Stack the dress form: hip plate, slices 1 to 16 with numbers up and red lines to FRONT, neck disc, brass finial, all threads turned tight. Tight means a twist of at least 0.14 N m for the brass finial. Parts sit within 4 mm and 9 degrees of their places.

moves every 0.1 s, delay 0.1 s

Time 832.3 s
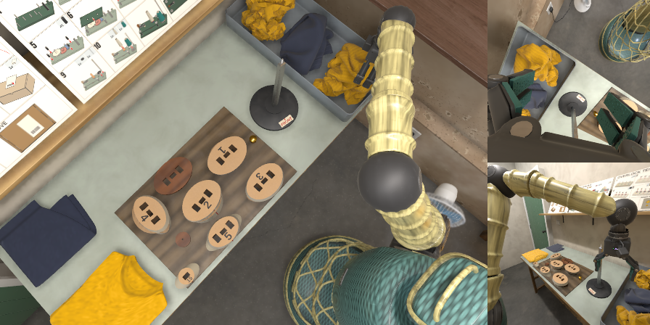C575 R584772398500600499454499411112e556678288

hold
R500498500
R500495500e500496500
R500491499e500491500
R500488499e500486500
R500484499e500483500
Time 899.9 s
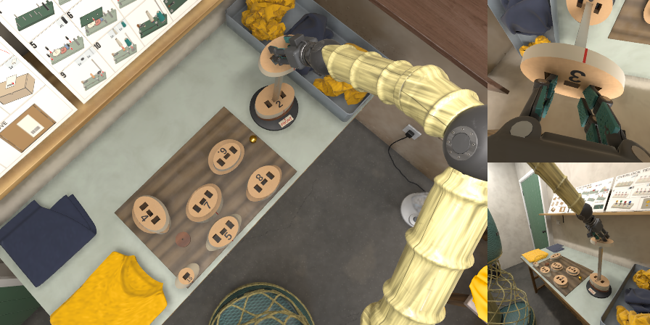C575 R515757404460574554420500440047e576634292

R500516500
R500515500
R499512499
R499509499
R499509499
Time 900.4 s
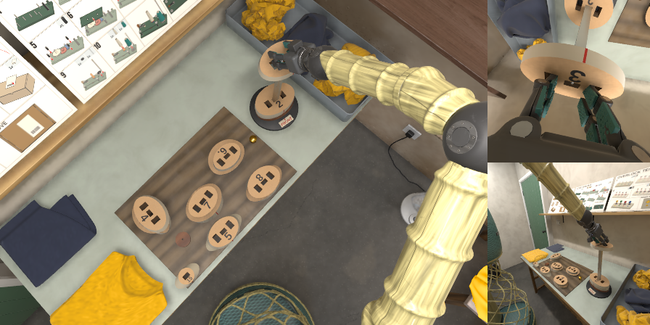C575 R515765405460574554420500440047e579640296

R499512499
R500519500
R500526500
R500536500
R500543499
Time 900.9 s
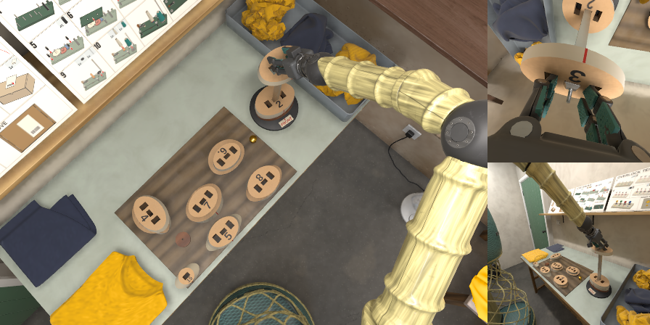C575 R514774404460575553420500440047e582647300

R500547499500500501500
R500548499
R500549499e518548516
R500549499e518550514
R500550499e516549512
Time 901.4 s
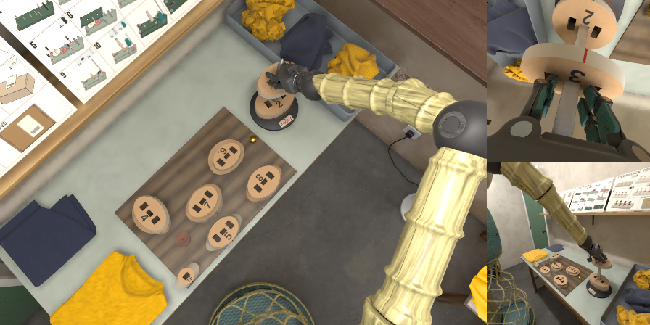C575 R514797404460575553420500440047e590670310

R501549499e513550511
R500546498e511548509
R500542498e508544507
R500534499e507536504
R500526499e506528502
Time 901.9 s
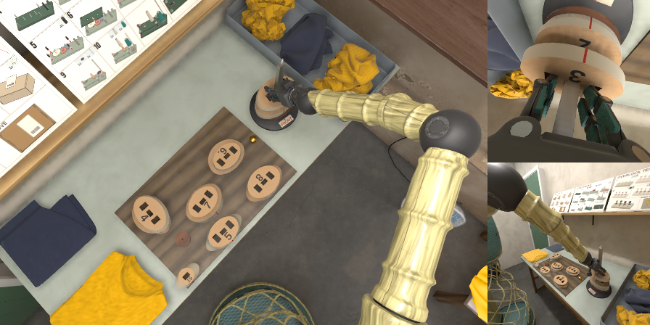C575 R514824404459575553420500439047e595695316

R500517499e503517501
R499509499e501510501
R499504499e499504501
Re500501500
hold
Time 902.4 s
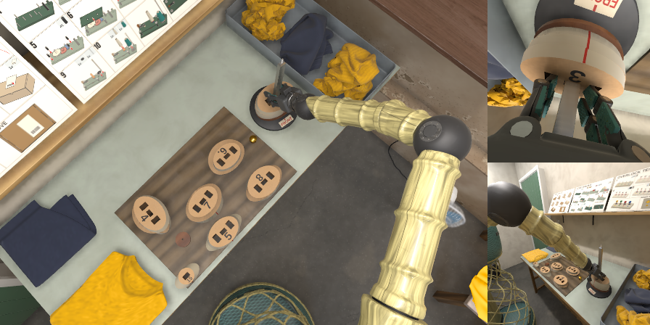C575 R514835404459574553420499439047e596703317

hold
R499500499500500499510
R499500499500500499508
hold
hold
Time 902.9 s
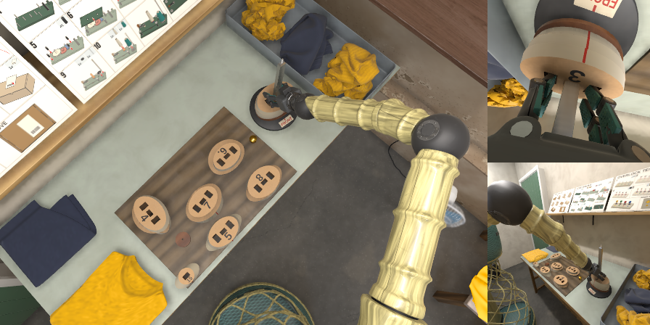C575 R514835404460575553420500439054e595703317

R500498499
R502494496
R505489491e515493493
R509482486e520487490
R513475482e520478488
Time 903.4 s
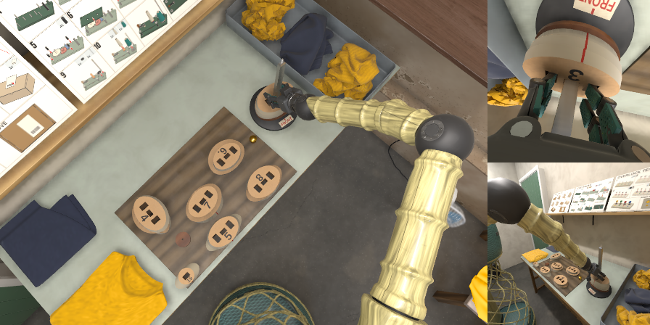C575 R515833402460575553420500439055e598701316

R516466477e523469484
R515463471e523463481
R495471466499500499500
R469484463497499498500
R453496464496499497500
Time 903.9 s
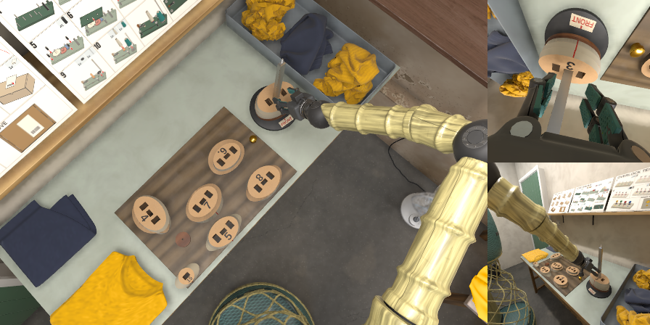C575 R520817388460575553420500439055e609686308

R447503465495500496500e453481514
R446503463494500496500e446481514
R448502462494499496500e441480512
R448503461495498496500e440482510
R448504460495499496500e440486508
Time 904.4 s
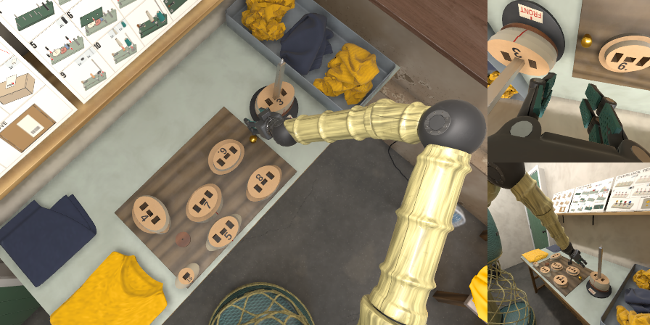C575 R494817368465582546421500439055e584675314

R448503460495505497500e441490506
R450503460496512498500e443497505
R453503463497520499500e445503504
R457503465498526500500e445508503
R459503466500528500500e444512502
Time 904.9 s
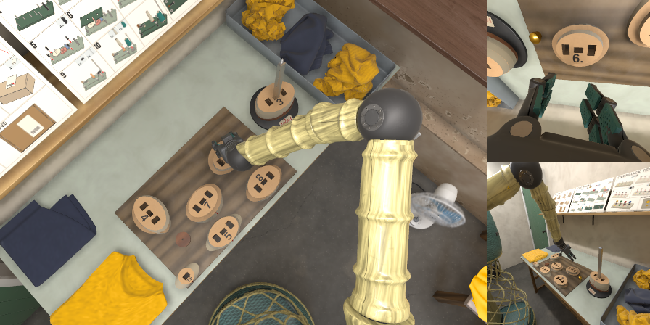C575 R468819347476587544412500453055e553672317

R460502467502529500500
R460502468503529501500
R460502468503529501500
R461503468504529500500
R461503468505529499500e438522487
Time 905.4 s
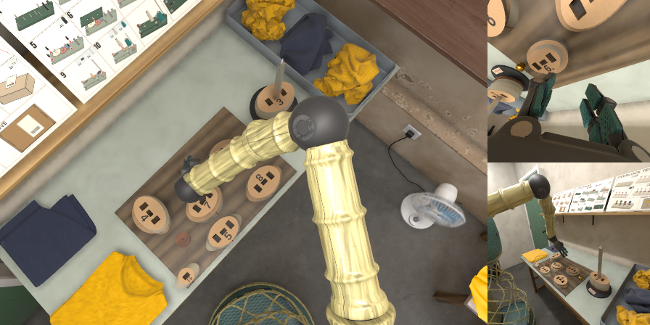C575 R446820329503585552400500507055e521679316

R461503468505528498500
R462502468505528498500
R461502467505528497500
R459503465504527497500
R456504463504519497500
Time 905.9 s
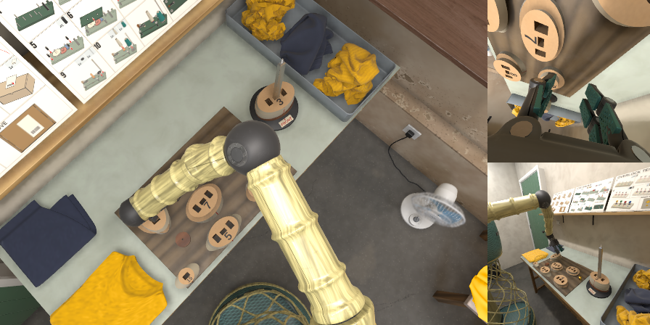C575 R427822313532580551415500553055e488692306

R454505462503510497500
R461512467502504498500
R472521476502501499500
R485524488
R494521496
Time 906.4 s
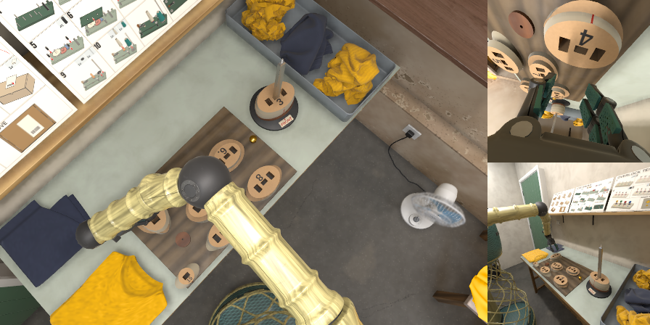C575 R404828293549575545432500573055e465707291

R499512500
R500504500
R500500500500500500500
hold
R500501500
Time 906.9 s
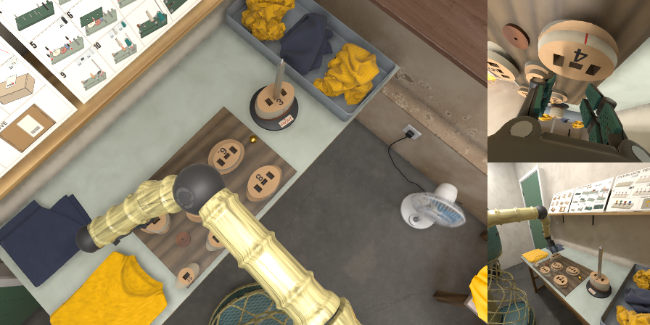C575 R402833292549574546432500573055e462712290

R502507501
R503514502500499500500
R502518502500498500500
R501519501
R500517499
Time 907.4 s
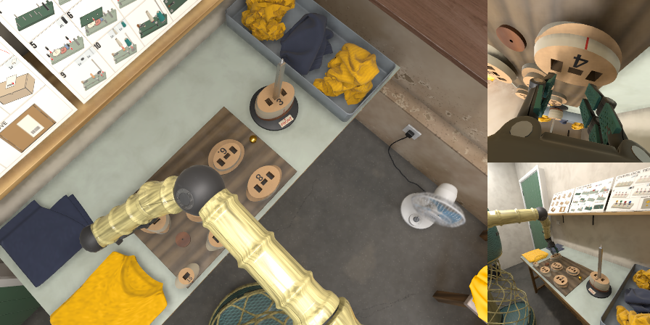C575 R403839293548574546431500572055e462715289

R500512500e505517504
R500506501
R500503500
hold
hold
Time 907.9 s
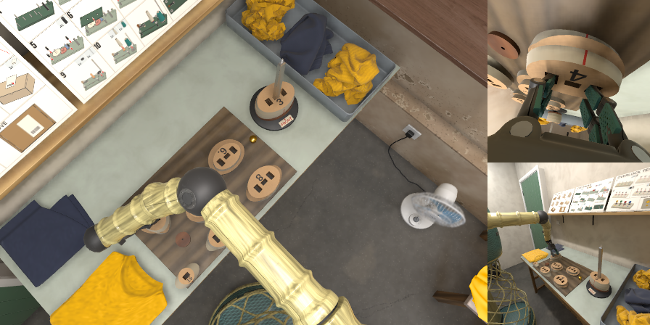C575 R403844293548575546430500572055e463722290

hold
R501500500
hold
R501500501
hold
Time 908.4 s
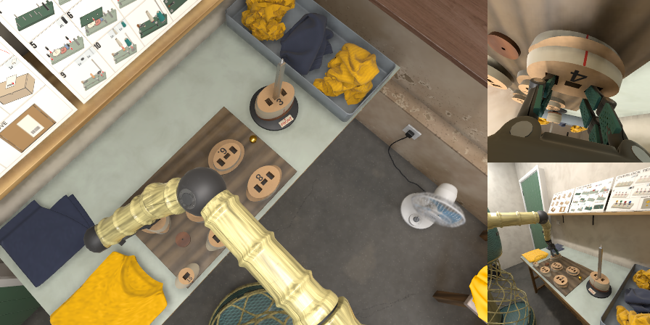C575 R403844293548574546430500572055e463722290

hold
hold
R500500500500500500460
R500500500500500500460
R500500500500500500460
R500501500500500500490
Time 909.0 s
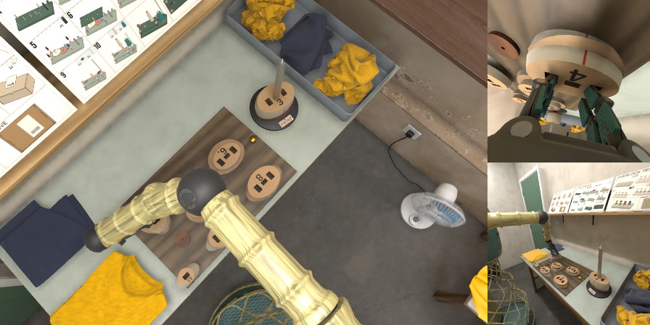C575 R403844293548574546430500572047e463722290

R500498500500500500490
R500491500500500500490
R500481500
R500471500
R502461502500498500500
